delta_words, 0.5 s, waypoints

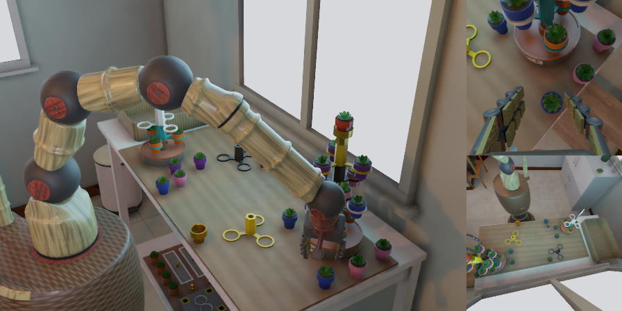R 217 866 990, 11 90 43, 96 2 -28, 67. Base. Camera 992, -1 50 87, 100 2 0

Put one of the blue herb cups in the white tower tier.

R right 9 down 16 near 13 tipaway 0 B500500500
